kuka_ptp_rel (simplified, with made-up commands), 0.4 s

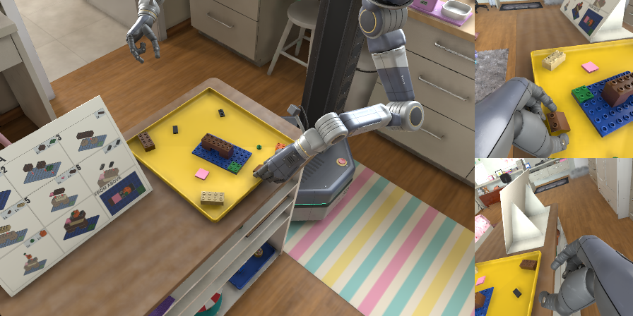R joints 83 103 -117 93 6 25 150, 520 -332 165, 21 79 -57, 97 -25 0, 23, tips 15 20 125, 15 73 125, 7 44 74, -10 41 66, -22 39 59. L joints 70 37 -80 98 52 -55 31, 522 159 22, 5 -57 -82, -100 -9 0, 24, tips 15 -20 124, 15 -73 125, 7 -44 74, -10 -40 66, -21 -39 60. Torso joints 429. Base. Camera 1109 572 916, -49 -42 -77, -68 73 3

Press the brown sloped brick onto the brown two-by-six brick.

R: GRIP(23.2)
L: PTP_REL {A1 -0.24, A2 0.21, A3 0.11, A4 -0.32, A5 0.65, A6 0.03, A7 -0.58}
L: GRIP(17.2)
L: SET_thumb({thumb_x 0.1, thumb_y -4.9, thumb_z 0.0})
L: SET_index({index_x -0.5, index_y 4.2, index_z 0.0})
